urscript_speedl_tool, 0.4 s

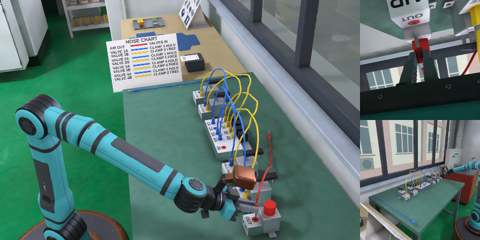R 176 893 819, 88 44 15, -17 0 99, 13. Base. Camera 1001, -4 55 83, 100 7 0

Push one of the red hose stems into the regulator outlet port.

speedl(in_tool([0.001, 0.001, 0.002, 0.00, 0.00, 0.00]), a=5)
rq_move(255)
set_base([0.000, 0.000, 0.000])
